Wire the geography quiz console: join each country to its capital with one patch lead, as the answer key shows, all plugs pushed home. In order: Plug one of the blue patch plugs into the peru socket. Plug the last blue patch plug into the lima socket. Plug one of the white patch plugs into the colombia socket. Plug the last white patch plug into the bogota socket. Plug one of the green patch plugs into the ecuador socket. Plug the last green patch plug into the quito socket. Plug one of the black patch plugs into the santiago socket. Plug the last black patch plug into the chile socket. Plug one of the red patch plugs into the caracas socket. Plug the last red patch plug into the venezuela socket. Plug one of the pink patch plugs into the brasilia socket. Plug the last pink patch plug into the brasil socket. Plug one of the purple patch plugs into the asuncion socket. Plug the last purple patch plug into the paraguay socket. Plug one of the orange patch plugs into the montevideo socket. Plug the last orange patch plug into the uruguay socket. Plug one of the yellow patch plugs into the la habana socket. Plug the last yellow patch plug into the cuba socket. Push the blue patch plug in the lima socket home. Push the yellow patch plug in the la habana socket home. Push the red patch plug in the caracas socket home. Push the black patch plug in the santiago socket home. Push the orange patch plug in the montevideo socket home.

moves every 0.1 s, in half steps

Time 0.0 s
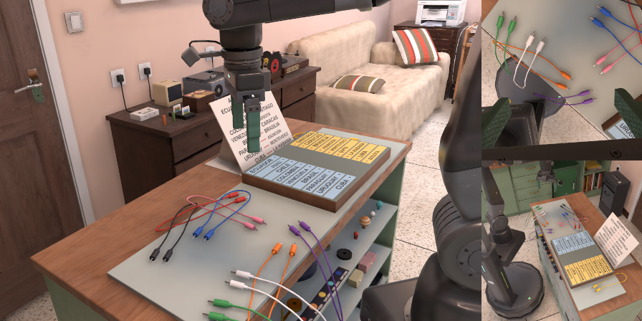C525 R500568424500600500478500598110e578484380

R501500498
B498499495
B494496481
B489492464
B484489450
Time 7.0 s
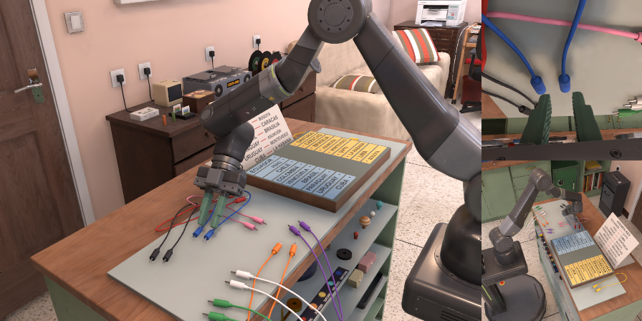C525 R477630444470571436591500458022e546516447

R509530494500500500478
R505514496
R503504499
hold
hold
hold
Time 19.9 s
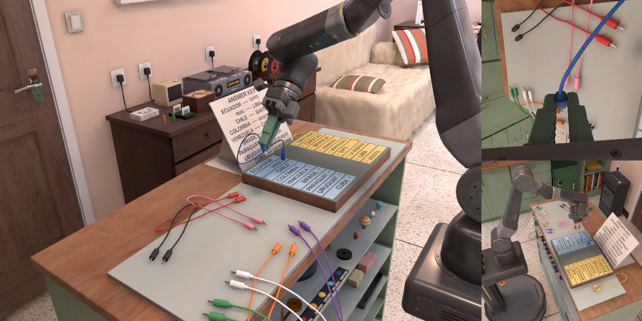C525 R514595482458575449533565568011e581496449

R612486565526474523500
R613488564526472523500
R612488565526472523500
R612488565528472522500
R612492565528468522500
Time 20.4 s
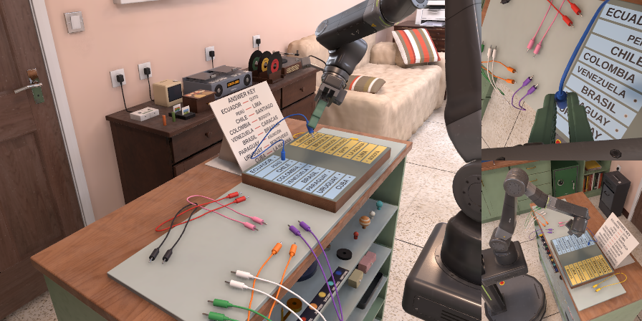C525 R542592498453577456502551586011e596492452

R605502563527460524500
R597512560526450526500
R587522554522444528500
R580528550521442530500
R575532547519440533500
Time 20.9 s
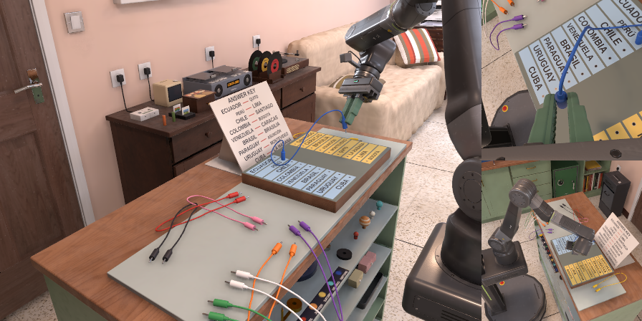C525 R571597516455574451445520581011e602498466

R571536542518442532500
R555556532514456527500
R537574521511470521500
R518572509505484510500
R506558501
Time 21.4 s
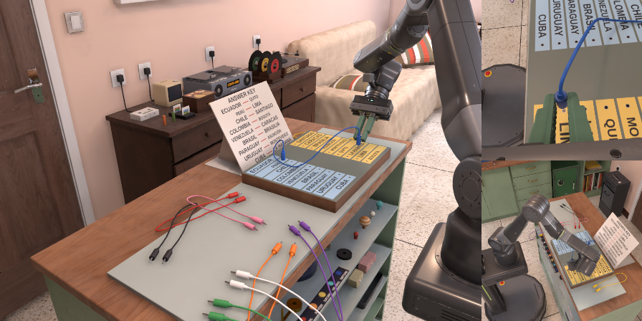C525 R582614523457570443420501561011e605510484

R499540497503500499500
R500522496
R500508496
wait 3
R501498498
hold
R499498497
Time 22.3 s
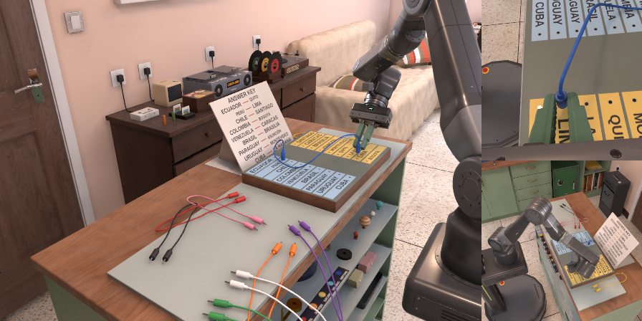C525 R582618522457571444421500561011e604512487

hold
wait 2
R500502496
R501504494
R500506496
R500510496
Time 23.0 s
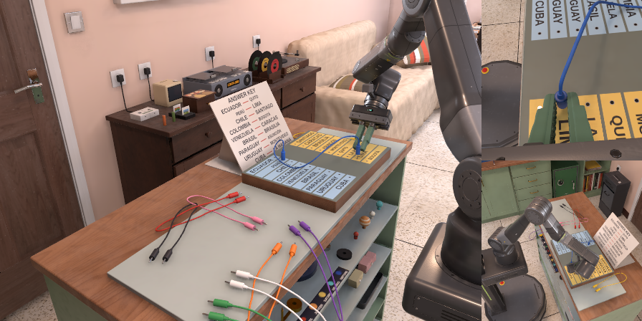C525 R582620522457571444421500561011e604512487

R499512497
R499512497
R502516497
R500518496
R500516496
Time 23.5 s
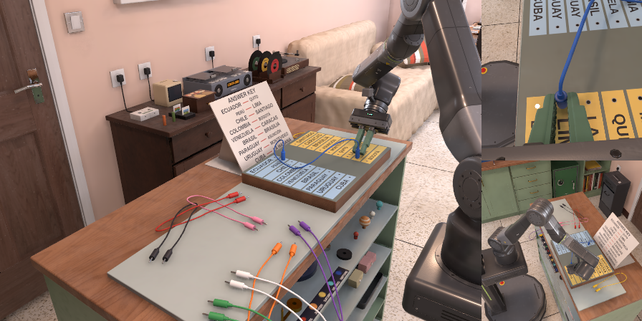C525 R582623522457570444421500561011e604514489

R500514496
R500508496
hold
R500504496
R502500497
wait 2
R502500497500500500510
R502500497500500500508
hold
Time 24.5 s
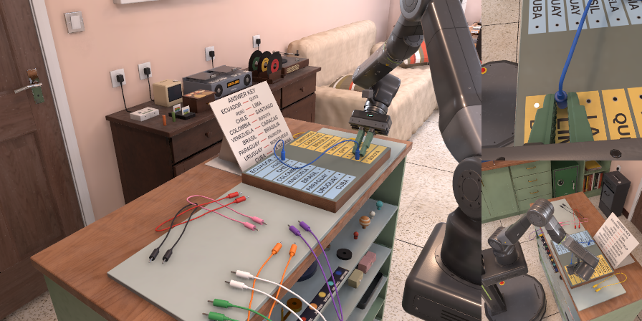C525 R581623522456570444421500561011e604515490

hold
R501498498
hold
R503494502
R508486510
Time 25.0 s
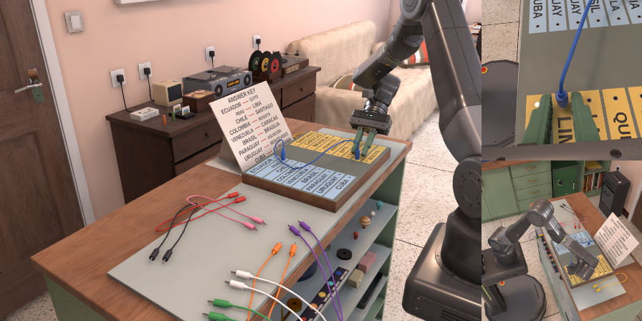C525 R582623522457570444421500561019e604514490

R515466517506498494500
R521440523516496482500
R518416521529496469500
R511396509544496457500
R496396488552492447503
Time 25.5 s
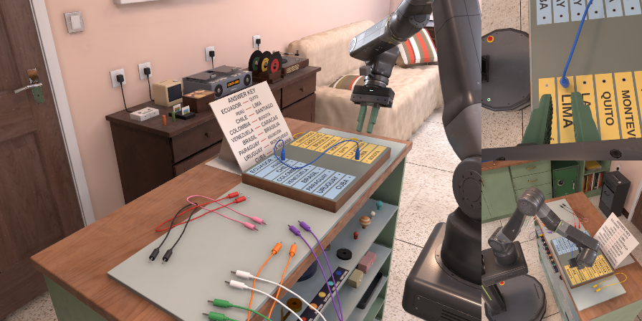C525 R586605528476589460420505559019e603501473

R476412464553486446500
R457442440552474447500
R440472418546462449500
R430490404542454455500
R425498401541448464500
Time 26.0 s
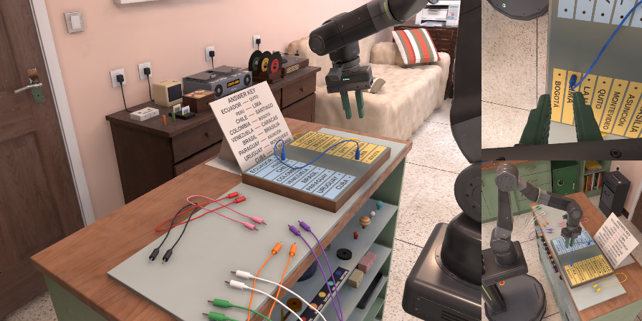C525 R573591510527596507411522541022e597488437

R428502401541442472500
R428504403540438480500
R430504404540436489500
R428506403537432497500
R425506401532430506500
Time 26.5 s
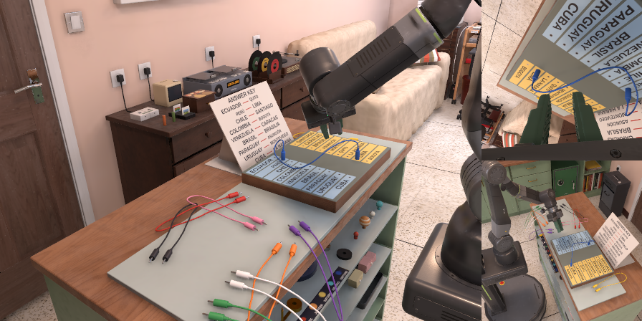C525 R552592483521577560405530495022e600485420

R423506397528430512500
R422508395521432515500
R420508394513436520500
R419508393506440525500
R420508391500446523500
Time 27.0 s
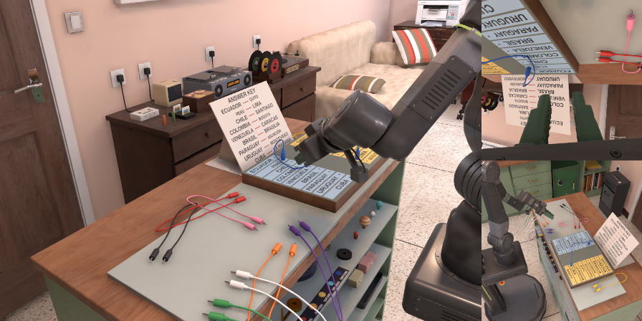C525 R529593453466562571421521443022e604485414

R420508391493450522500
R417506391487454520500
R419514395485458517500
R422530399485462509500
R431552414484468499500
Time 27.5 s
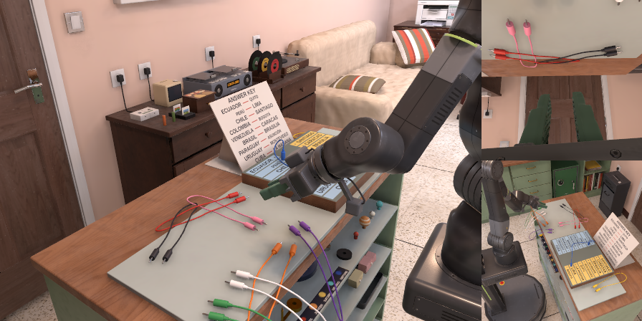C525 R508598422432559543449503414022e594486411

R446576436486476492500
R463586458490482486500
R472580473492488486500
R482562484495492490500
R491540492497496493500
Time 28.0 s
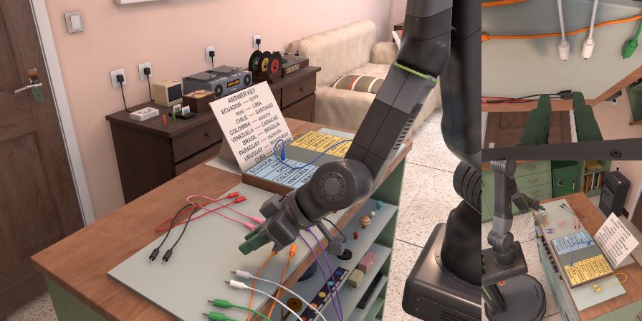C525 R498618410433569526464500407022e571494410

R494520499498498496500
hold
R501500503
hold
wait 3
R501498503
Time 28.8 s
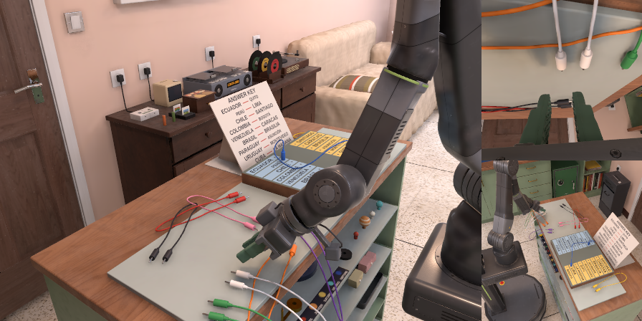C525 R497621409434571525465500406022e568496410

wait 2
R502500501
hold
R502502501
R502510501
R500524500500502500500
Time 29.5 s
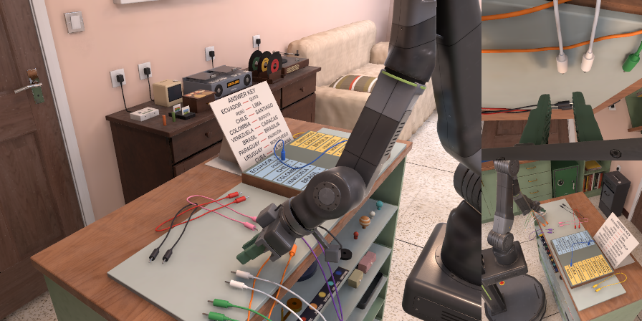C525 R497623410434571525465500407022e567496410

R499538497500504500500
R499548497
R501542498500502500500
R500530500500502500478
R501514498
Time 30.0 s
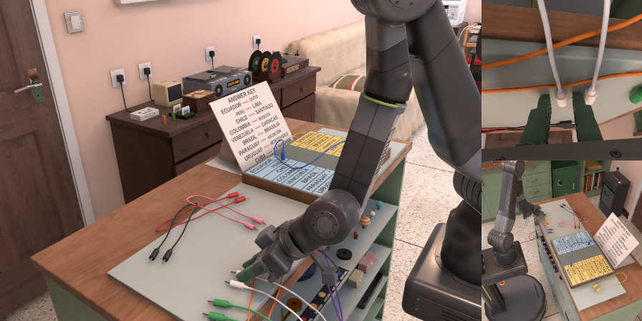C525 R496633409435571527462500407021e555504408

hold
hold
hold
R503492502
R503482502499502502500
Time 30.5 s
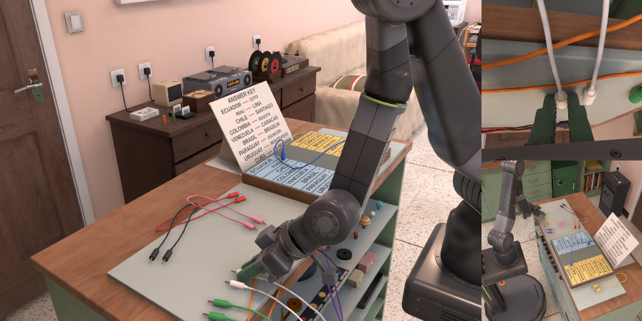C525 R496633409435571527462500407012e555504408

R502464504494510506500
R503448507485522512500
R507442511475536522500
R508442514466548528500
R508444514464552532500
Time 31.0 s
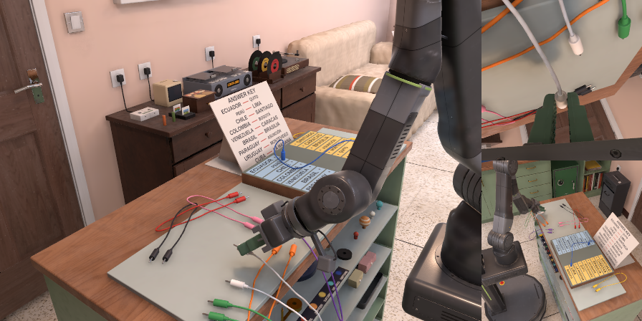C525 R498618411432565533438472427012e567496408

R508446517462554535500
R506450518459552536500
R502454520460552534500
R498458522460552534500
R493464522460552534500
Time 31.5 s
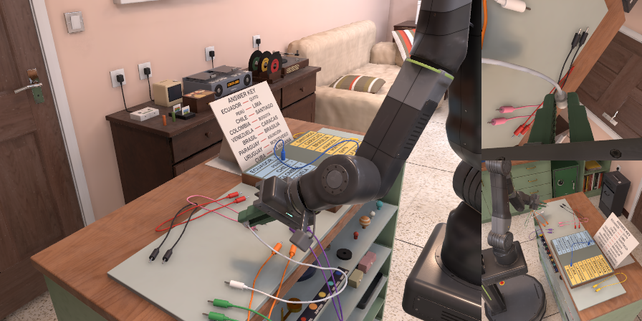C525 R498605416431557545431430482012e577492406

R490468524462552535500
R486472527461552537500
R483474527461552537500
R483476527461552537500
R484476525461550537500
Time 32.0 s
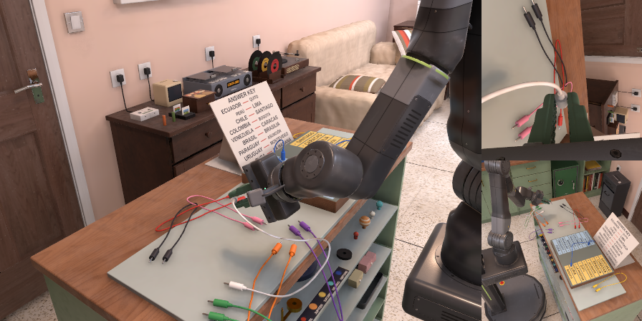C525 R493598423437553557465415541012e578492405

R482476524462550538500
R481476526462550538500
R482476524462550538500
R482476524464552539500
R481476523465552542500
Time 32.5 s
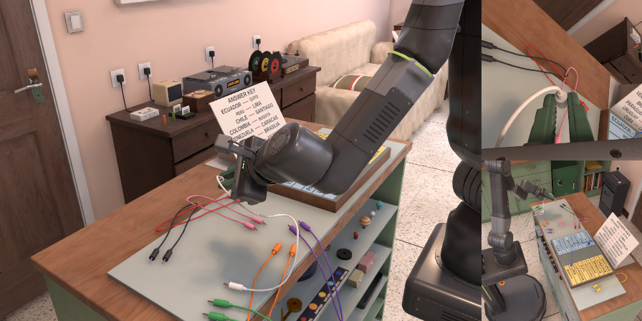C525 R488592430448554566524435572012e577492405

R481476523465550542500
R482476524465550542500
R486476527466550540500
R490478534467552538500
R505482553469554538500
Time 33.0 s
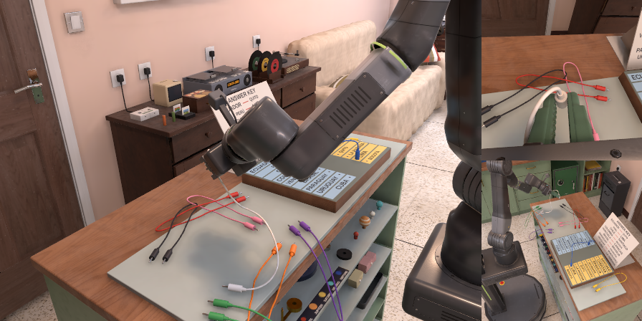C525 R484586438461559571577479560012e575493406

R524488571474556534500
R548496589482548522500
R567504601489540510500
R575508606495536504500
R575510606497536501500
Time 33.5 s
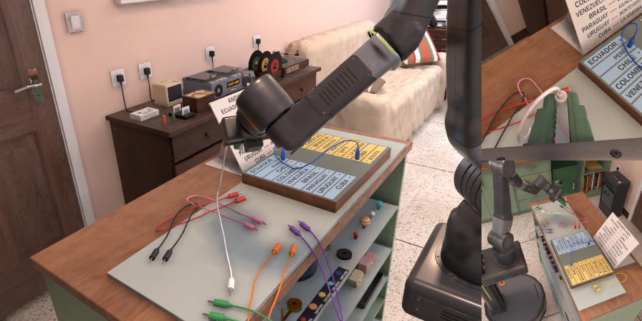C525 R499587465483564575597498524012e578491414

R575510606497538501500
R576510604498538503500
R576510604497538505500
R576512604497540505500
R576518604498544503500
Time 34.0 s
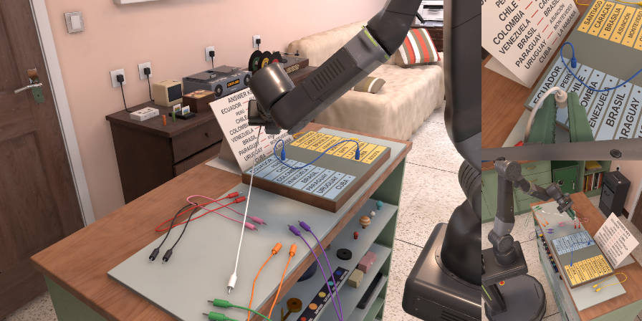C525 R520590494509567574599502486012e579491424

R577526600496548502500
R577540593494556501500
R572558581494558499500
R552576556493546496500
R532584532495528497500
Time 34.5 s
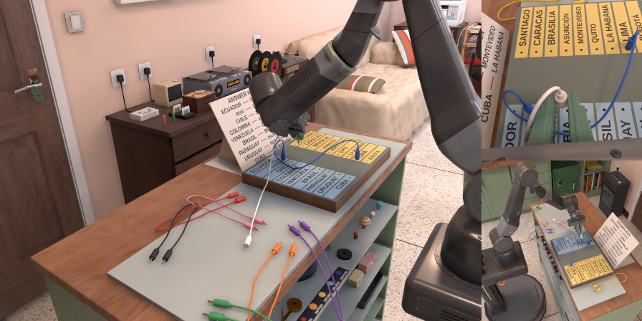C525 R537606515541570558581500442012e567499441

R516574512498512499500
R506558501
R502538497
R501522498
R501510498
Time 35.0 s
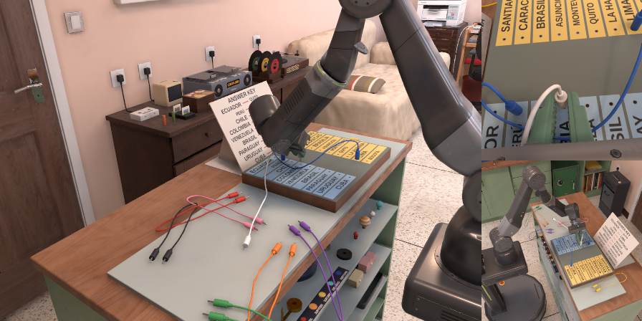C525 R539618516543571556580500440012e559506447

hold
hold
hold
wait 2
R501498498
hold
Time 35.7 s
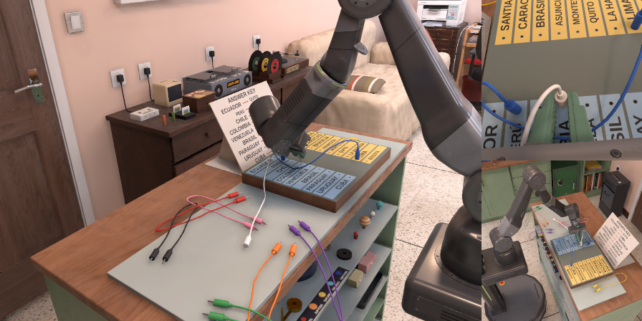C525 R539618516543571556580500440012e559506447

hold
R503502499499500502500
R504506500498502503500
R504508500
R503510499
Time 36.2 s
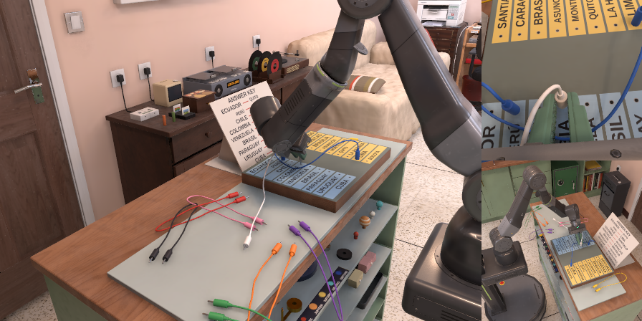C525 R539620516542572555579500439012e559507447

R501512498
R503514499
R503516499
R503518499
R503516499
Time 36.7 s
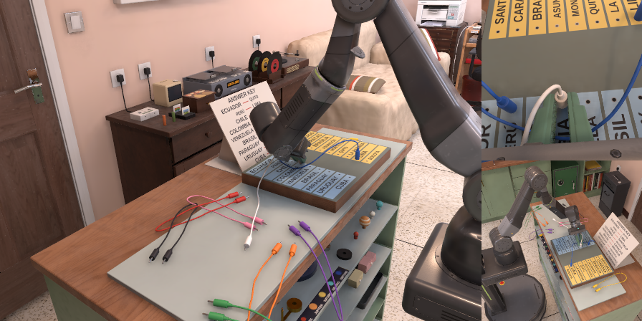C525 R539623516543571556579501439012e557508448

R504516500497500501500
hold
hold
R503504499
R501500498
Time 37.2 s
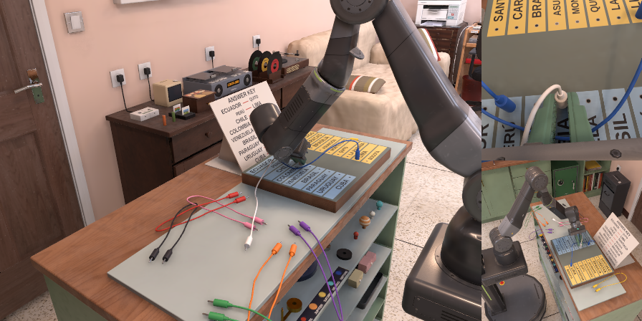C525 R539624516543571556579500439012e556509449

hold
hold
R501500498499500502510
R501500498499500502507
hold
hold
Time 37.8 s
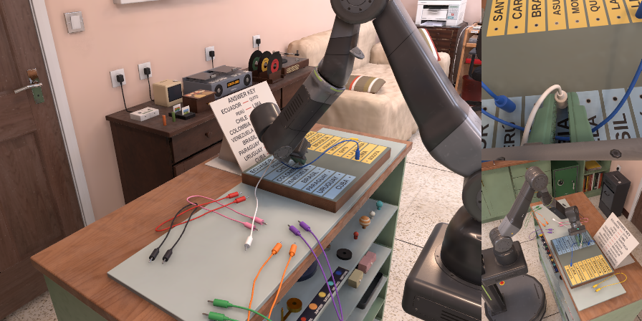C525 R539624516542572555579500439017e556509449

hold
R503498499500500500500
R499494494
R494488487
R487468480501500503500
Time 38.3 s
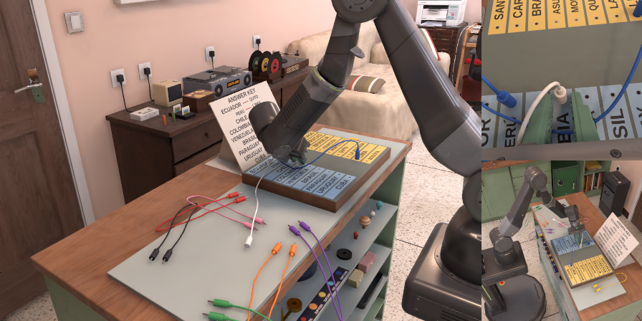C525 R538622514542572555579500439019e556508448

R481442474497500508500
R482414472494502520503
R488388478490502531500
R483390463479498537500
R466416429463490536500
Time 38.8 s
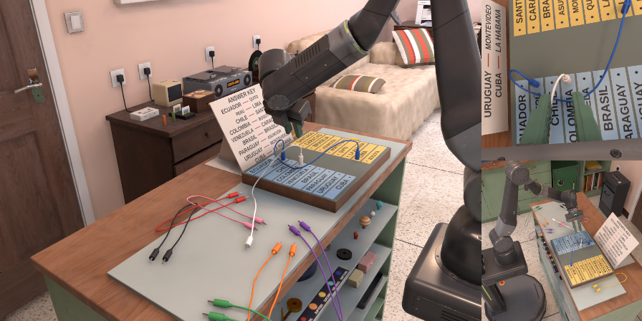C525 R533599507525584548578512438022e576494435

R452452399450482530500
R445486383444478526500
R444506378440474524500
R444510375439470526500
R444512375439470530500
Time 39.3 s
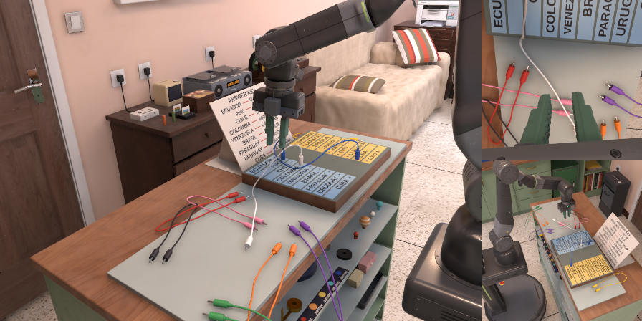C525 R518594476494600501588506453022e587489428

R445512376440472531500
R447518382441474529500
R450534388443476528500
R456556404448482519500
R467578428458488507500
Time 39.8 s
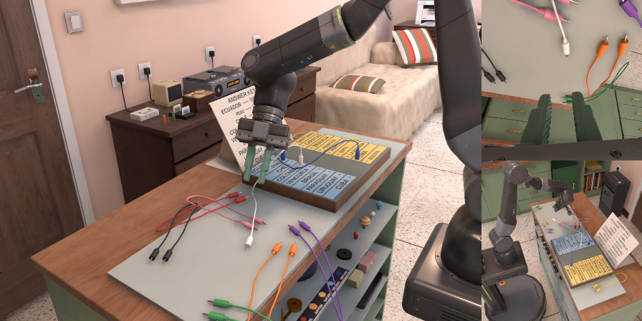C525 R502604443476580445595509471022e577493433

R478586448469492497500
R487580464476496492500
R494562475485498493500
R499540487492500495500
R500520493
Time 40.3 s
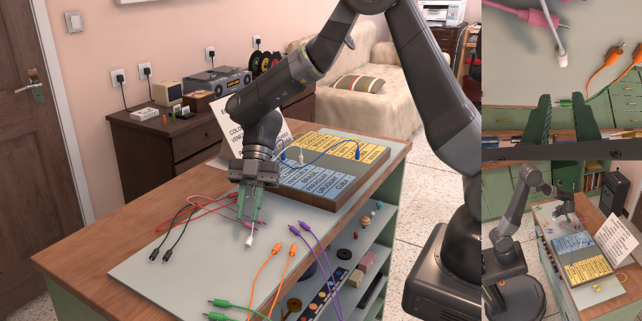C525 R499620435481571432596500473022e559504441

R502508497498500499500
hold
hold
hold
R503512499502500501500
R503524499504500500500
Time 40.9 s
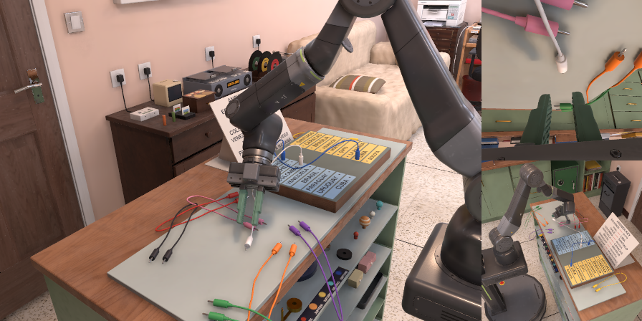C525 R499623435481571433596500473022e557505442

R504538498507500497500
R506546499508500498500
R506542499508500498500
R506528499506500499478
R504514498
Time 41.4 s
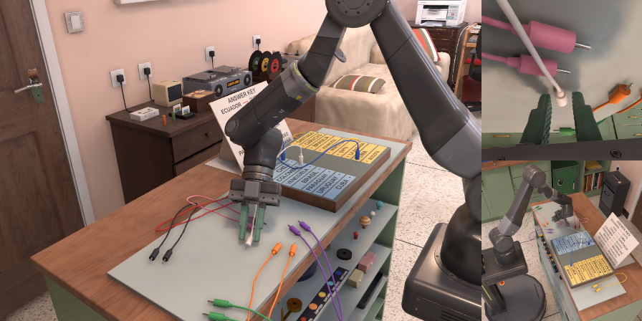C525 R500633435483576437596500473022e552509442

hold
hold
hold
hold
hold
